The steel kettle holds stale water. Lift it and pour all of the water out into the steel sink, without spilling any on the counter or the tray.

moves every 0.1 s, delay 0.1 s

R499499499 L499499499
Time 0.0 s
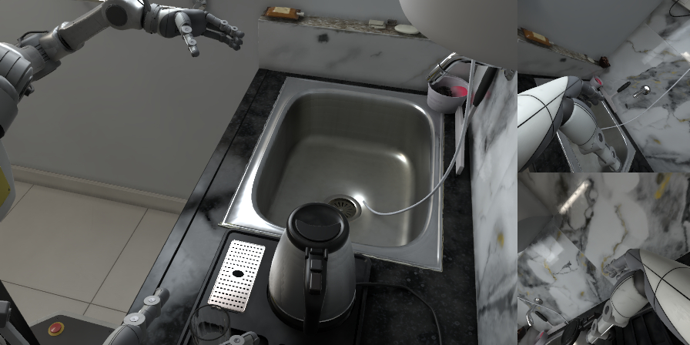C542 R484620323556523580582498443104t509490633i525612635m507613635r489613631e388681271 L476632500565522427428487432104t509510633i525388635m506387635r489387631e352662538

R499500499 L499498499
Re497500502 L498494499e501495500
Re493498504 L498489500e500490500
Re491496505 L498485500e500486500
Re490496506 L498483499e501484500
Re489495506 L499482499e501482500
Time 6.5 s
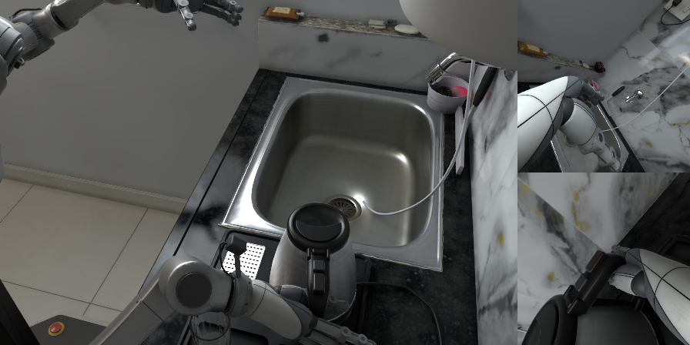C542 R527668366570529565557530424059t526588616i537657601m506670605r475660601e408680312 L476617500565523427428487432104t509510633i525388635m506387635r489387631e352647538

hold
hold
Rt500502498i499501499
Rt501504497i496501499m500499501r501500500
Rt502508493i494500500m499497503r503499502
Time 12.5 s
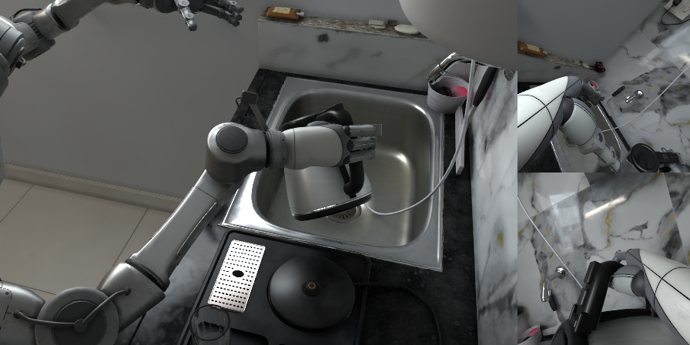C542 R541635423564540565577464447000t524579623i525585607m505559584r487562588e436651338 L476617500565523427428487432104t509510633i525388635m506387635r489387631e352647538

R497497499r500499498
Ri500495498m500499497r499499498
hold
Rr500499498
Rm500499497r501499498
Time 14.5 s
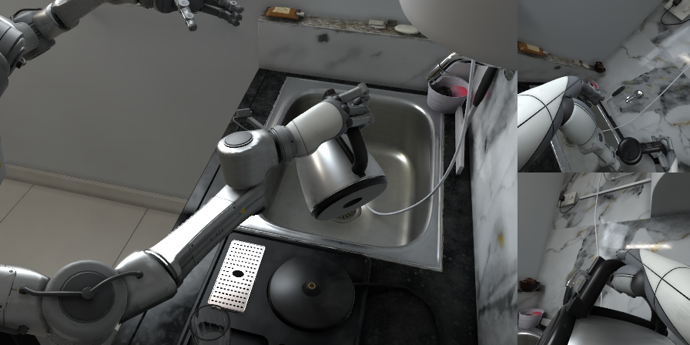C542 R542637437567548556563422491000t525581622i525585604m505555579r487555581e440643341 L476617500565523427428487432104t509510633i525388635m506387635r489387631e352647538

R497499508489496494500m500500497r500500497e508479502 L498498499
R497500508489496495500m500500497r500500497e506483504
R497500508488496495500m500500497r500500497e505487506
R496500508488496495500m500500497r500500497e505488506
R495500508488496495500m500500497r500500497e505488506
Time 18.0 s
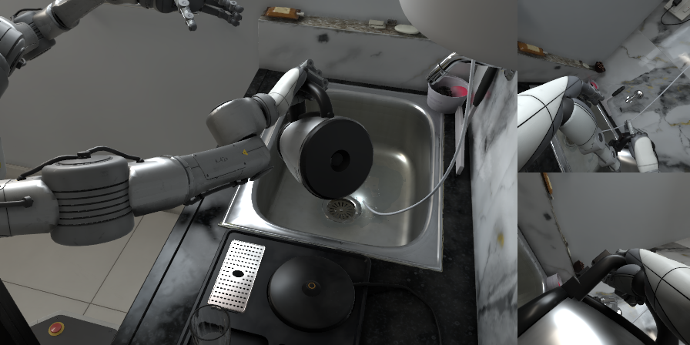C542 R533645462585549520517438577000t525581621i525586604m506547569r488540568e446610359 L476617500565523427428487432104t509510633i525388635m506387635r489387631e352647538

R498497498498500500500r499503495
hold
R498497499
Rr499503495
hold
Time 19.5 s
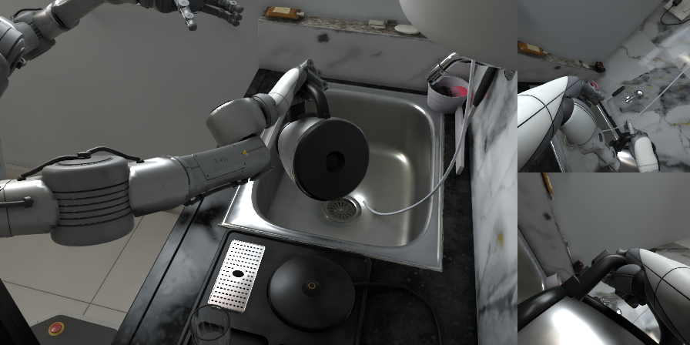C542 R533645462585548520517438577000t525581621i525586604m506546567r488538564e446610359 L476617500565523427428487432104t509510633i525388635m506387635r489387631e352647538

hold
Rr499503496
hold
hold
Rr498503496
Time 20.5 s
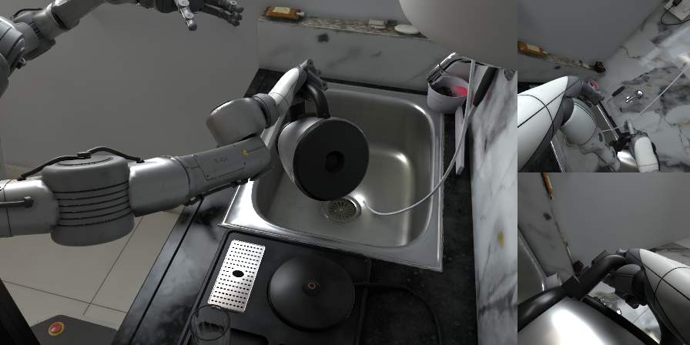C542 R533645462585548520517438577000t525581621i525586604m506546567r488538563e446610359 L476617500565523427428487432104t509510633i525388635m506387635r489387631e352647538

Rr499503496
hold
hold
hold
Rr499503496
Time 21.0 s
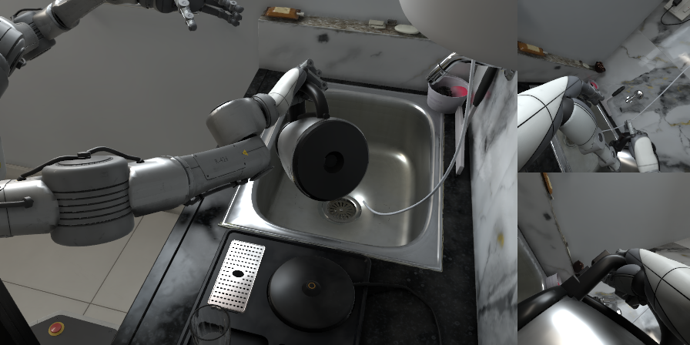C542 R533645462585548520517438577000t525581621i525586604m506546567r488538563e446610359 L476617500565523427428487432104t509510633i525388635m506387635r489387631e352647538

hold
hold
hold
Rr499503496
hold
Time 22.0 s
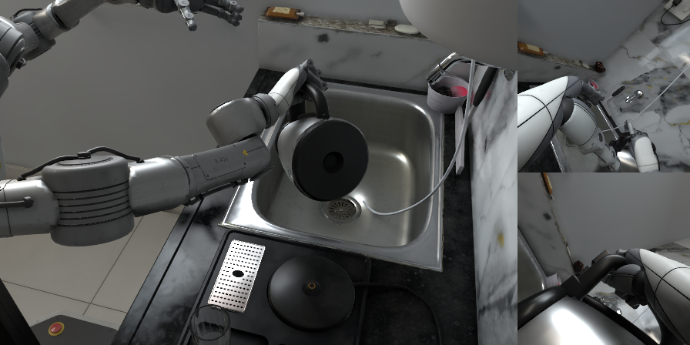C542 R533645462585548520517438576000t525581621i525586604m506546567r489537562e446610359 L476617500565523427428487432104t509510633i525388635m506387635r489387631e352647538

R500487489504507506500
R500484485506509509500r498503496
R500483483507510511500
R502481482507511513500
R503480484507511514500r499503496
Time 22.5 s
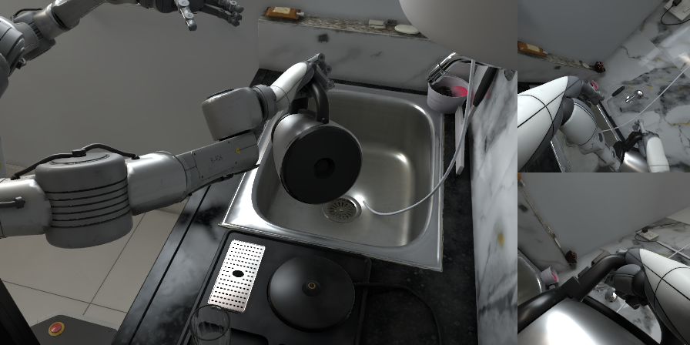C542 R534639455580558516537432563000t525581621i525586604m506546567r488537562e447605354 L476617500565522427428487432104t509510633i525388635m506387635r489387631e352647538

R504479485507511514500
R504480486506510515500
R506479486505510516500
R507478487504508517500
R508477488504507518500r499503496
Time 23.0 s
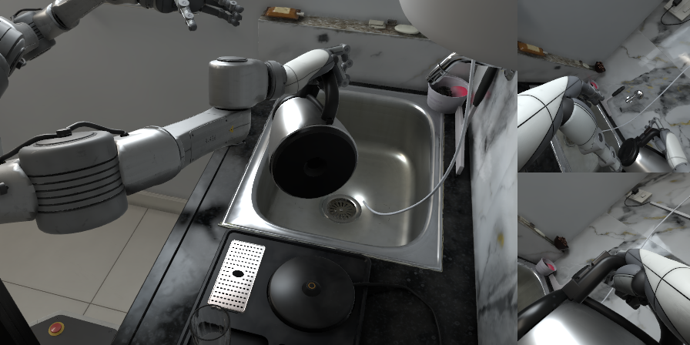C542 R538631448564576513565438544000t525581621i525586604m506546567r488537562e447595352 L476617500565522427428487432104t509510633i525388635m506387635r489387631e352647538

R509478488504507518500e494473512
R510479489504506518500e493475515
R511482488505503518500r499503496e493480516
R512483488507501517500e493487515
R512487488510499515500e496496511
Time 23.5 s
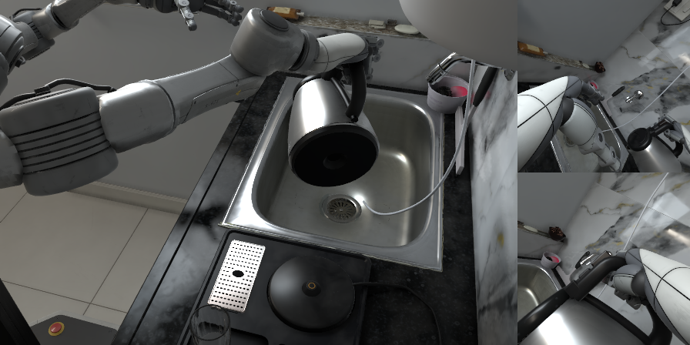C542 R544623442538591518585458532000t525581621i525586604m506545568r488538561e445584355 L476617500565522427428487432104t509510633i525388635m506387635r489387631e352646537

R511490488512497513500e498504507
R510498488514494510500e502515502 Le503503503
R509502489515492506500e501522501
R508505490515491504500e503527498
R506506489516492502500e503528498 Le502499501
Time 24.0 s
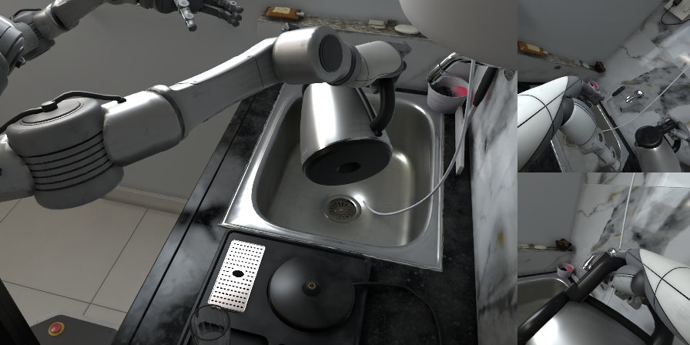C542 R551622438519587545588465531000t525581621i525586604m506545568r488538560e446588356 L476617500565523427428487432104t509510633i525388635m506387635r489387631e352647537

R504511485516493501500e502531494 Le503503503
R502512482517494501500e502531493 Le504503504
R502509479518496501500e502528489 Le503499502
R500512477518497501500m500501496e501531487 Le501500501
R499512475518499501500r500502497e499535486
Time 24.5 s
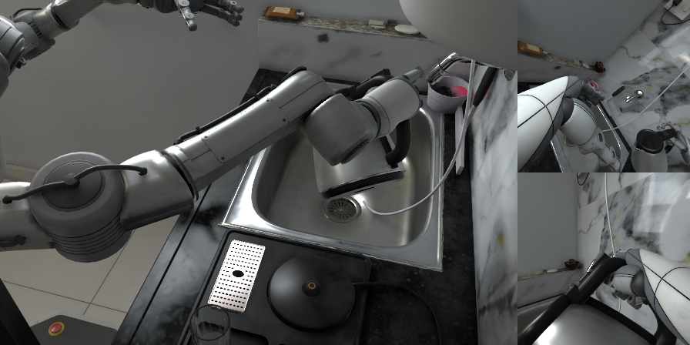C542 R554628432512567573586456527000t525581621i525585604m506545568r487538559e447605350 L476617500565523427428487432104t509510633i525388635m506387635r489387631e352646538

R498513474518500501500e498535487
R497513473518501501500e497534488
R496514473519501501500e495533491
R495514471519502502500r499501498e494533492
R495515470519503502500e492533494
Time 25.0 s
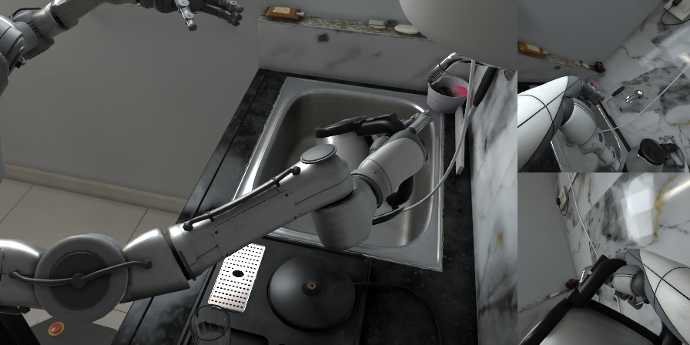C542 R555636419512538592586450509000t525581622i525585604m506545567r488539558e446625341 L476617500565523427428487432104t509510633i525388635m506387635r489387631e351646538

R494513468519503503500e491531493
R493514467519503504500m500501497r500501498e490531492
R492513464518504505500e489531488
R491514462517504507500m500501497r500501498e486532485
R489512460517504509500r499501498e483533479
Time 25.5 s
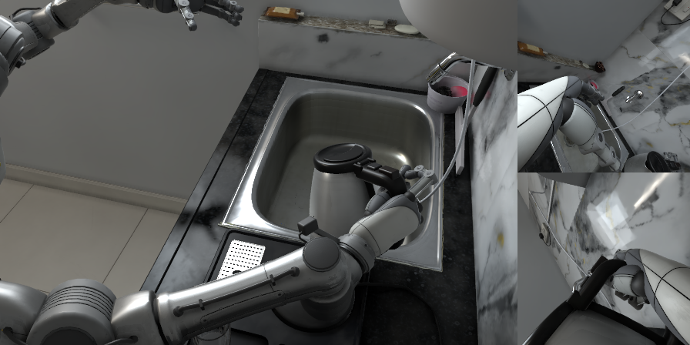C542 R554643401518506598589456486000t525580622i525585604m506545566r488538557e439644334 L476617500565523427428487432104t509510633i525388635m506387635r489387631e351646538

R487511459516504511500m500501497e481532473
R487509460514504511500r499501498e481524469
R487506465511504511500m500501497e484517468
R489504475507502509500r500501498e489508474
R492501485504501506500m500501497e495502482
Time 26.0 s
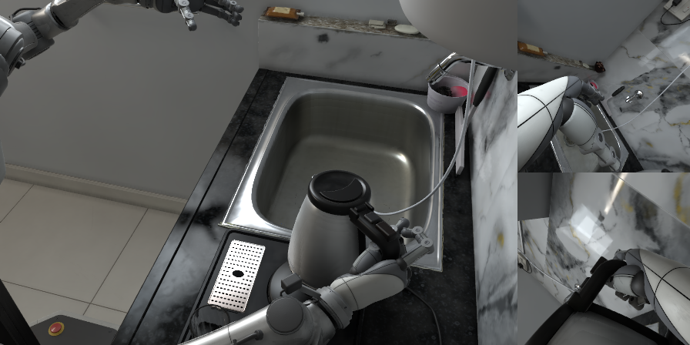C542 R549649381527487596593477471000t524580622i525585604m506544566r487538556e429660318 L476617500565523427428487432104t509510633i525388635m506387635r489387631e352646538

R496499493r500501498e501499493
R498499497501500502500e502498498
R498498500502500501500e503497500
R498497500502500501500m500501497e504497501
R498497500502500502500e503497500
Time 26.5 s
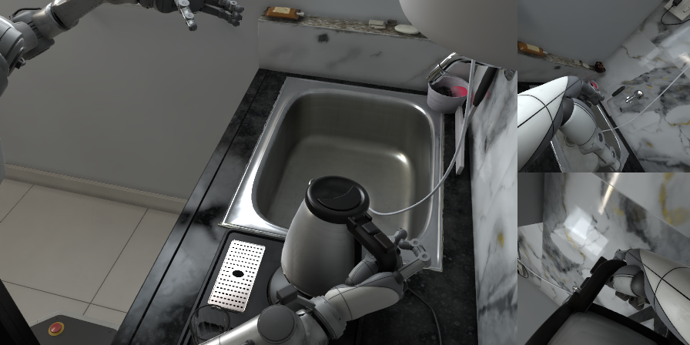C542 R548649378528485595593481470000t524580622i525584604m505544565r488538556e426661314 L476617500565522427428487432104t509510633i525388635m506387635r489387631e352646538

Re503497500
Rr499501498e503497500
Re504497500
R499497499501500501500e504496501
R498498499e503497500
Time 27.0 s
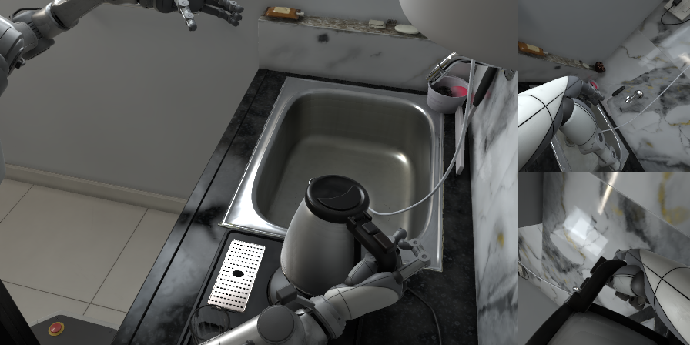C542 R548649378528484595593481470000t524580622i525584604m505544565r487538555e426661314 L476617500565523427428487432104t509510633i525388635m506387635r489387631e352646538

R496499498502498501500e501499501
R493502496502497501500e499503501
R490505494503496500500e498505502
R488509493503495499500e497505503
R489512493503495500500e498505505
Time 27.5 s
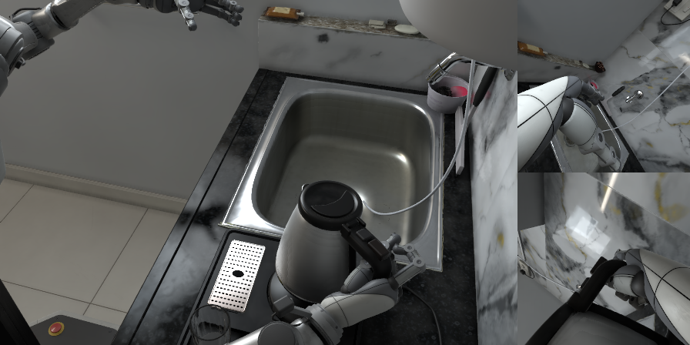C542 R545651377523481595594481473000t524580622i525584604m505544565r487538555e425663314 L476617500565523427428487432104t509510633i525388635m506387635r489387631e352646538

R493514496e500504506
R496514498r500501498e502502508
R498512499e503501508
R498508500m500502497e504500506
R498504500e504499503
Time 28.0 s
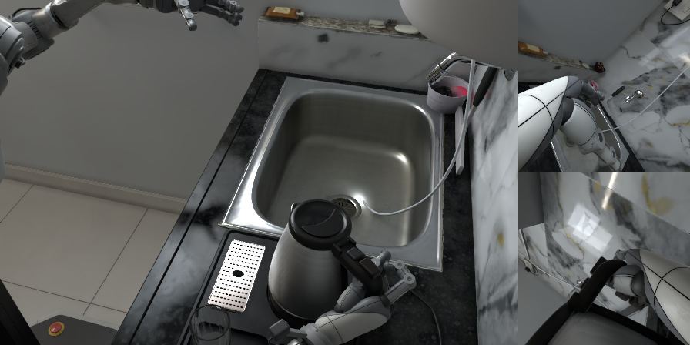C542 R542659375519479596595480477000t524580622i525584604m505544565r488538555e424666317 L476617500565523427428487432104t509510633i525388635m506387635r489387631e351646538

Re504497503
R499499500
hold
hold
R499500499500500500500t503511491i500496499
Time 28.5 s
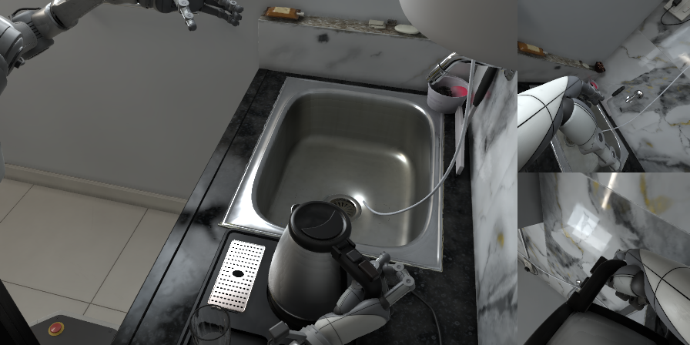C542 R542660375519479596595481477000t524580622i525584604m505544565r488538555e424666318 L476617500565522427428487432104t509510633i525388635m506387635r489387631e352646538

Rt503511492i500502507m500498503r500500499
Rt502509494i503528518m500499533r501494519
R499500499i506554512m500537568r500515562
Rt502508494i509564490m500602556r494574573
Rt501506495i508541482m501622509r487625526
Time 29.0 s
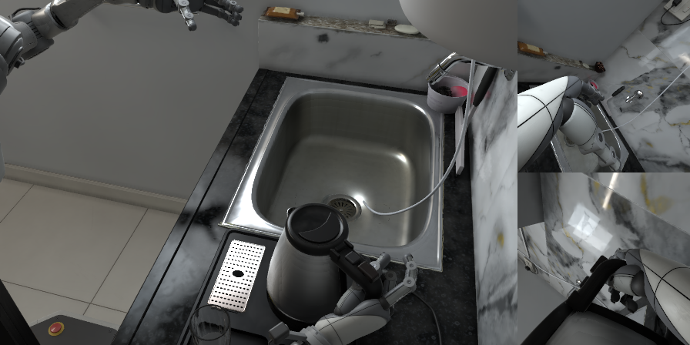C542 R542660375519479596595480477000t524580622i530627621m505557621r489537599e424666319 L476617500565523427428487432104t509510633i525388635m506387635r489387631e352646538

Rt501506495i505518486r487606484
Rt502507495i503505494
Ri501503496m500511488r498512487
Rt502507495r500505494
R497500499500499501500t501506496
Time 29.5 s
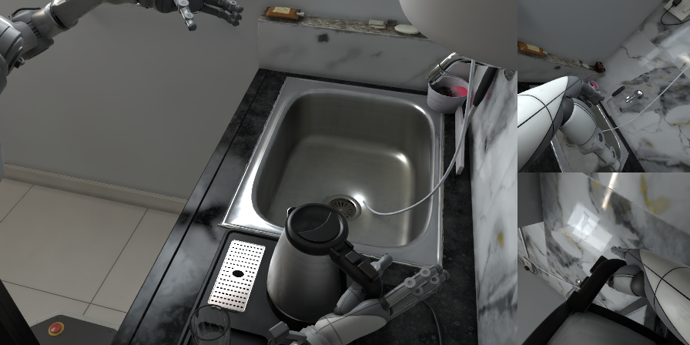C542 R542660375519480596595480477062t525583620i537655604m506668608r475658604e424666318 L476617500565522427428487432104t509510633i525388635m506387635r489387631e352646538

R494500498499498503500t502507495
R491502495497497506500t502507494
R488503493495496509500t502509493
R484504492493495511500t502509493
R481504490492494512500t501506495
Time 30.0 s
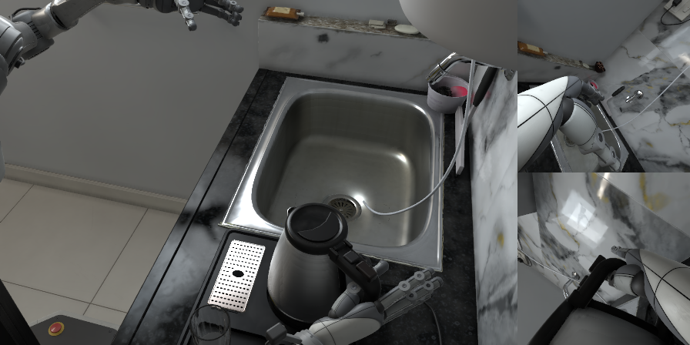C542 R539662374516488598598488483057t527589615i536656604m506670606r476659601e422665310 L476617500565522427428487432104t509510633i525388635m506387635r489387631e352646538

R478505488491493513500t501503497
R476504486491493512500e499458451
R471499481492495509500t499497503e494460453
R468492475494496507500t499495504e486465456
R471481470t499495504e483470462
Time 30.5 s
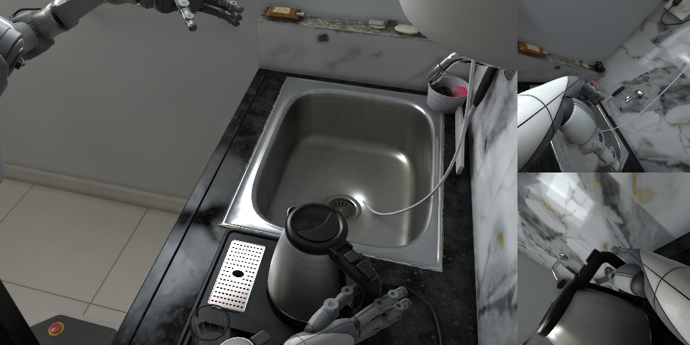C542 R526665366507505600599506492055t527592613i536656604m506670606r476660601e419648284 L476617500565522427428487432104t509510633i525388635m506387635r489387631e352646538

R477473468
R484469468
R489469471
R493475478e488492487
R495484485
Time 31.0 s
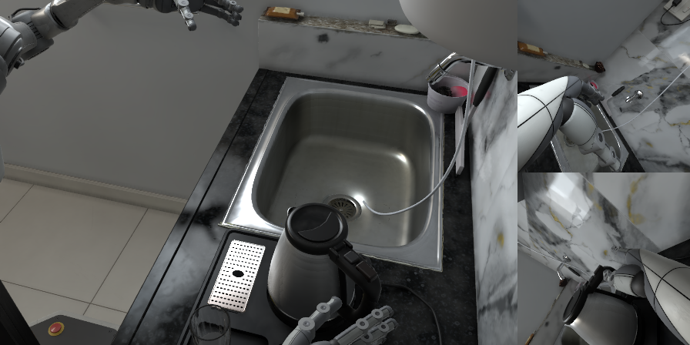C542 R517652350506507600599508493059t526588616i536656603m506670606r476660601e410634266 L476617500565522427428487432104t509510633i525388635m506387635r489387631e352646538

R497492492
hold
R499498500
hold
hold
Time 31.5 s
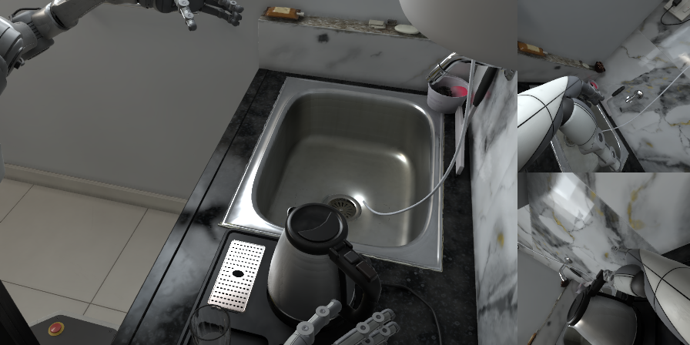C542 R516649348505507600599508494059t526588616i536656603m506670606r476660601e408633264 L476617500565522427428487432104t509510633i525388635m506387635r489387631e352646538

hold
hold
hold
hold
hold
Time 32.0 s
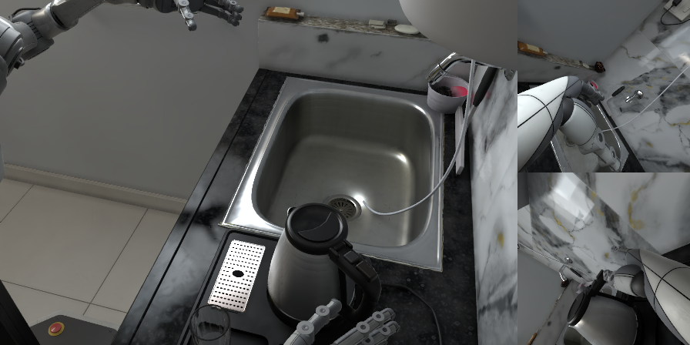C542 R516649348505507600600508494059t526588616i536656603m506670606r476660601e408634264 L476617500565522427428487432104t509510633i525388635m506387635r489387631e352646538

hold
hold
hold
hold
hold
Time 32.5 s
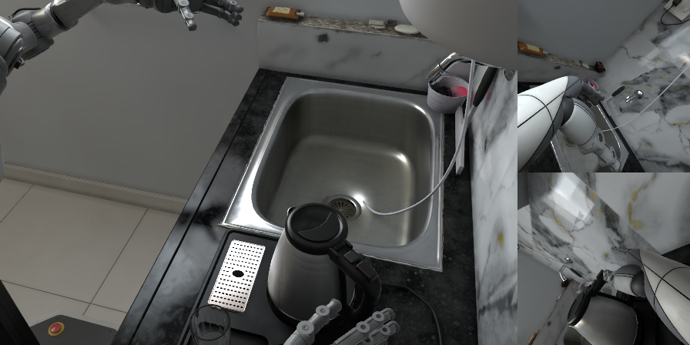C542 R516649348505506600600508494059t526588616i536656603m506670606r476660601e408634264 L476617500565522427428487432104t509510633i525388635m506387635r489387631e352646538

hold
hold
hold
hold
hold
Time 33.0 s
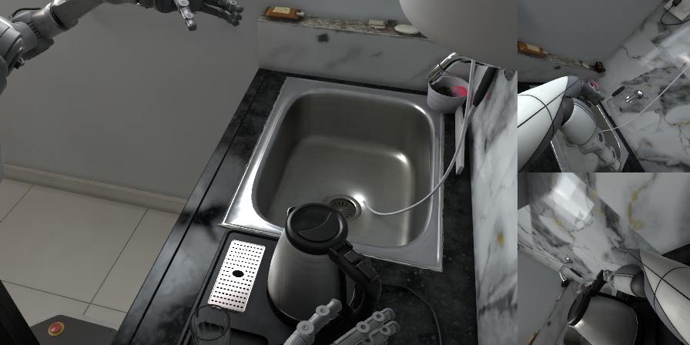C542 R516649348505506600600508494059t526588616i536656603m506670606r476660601e408634264 L476617500565522427428487432104t509510633i525388635m506387635r489387631e352646538

hold
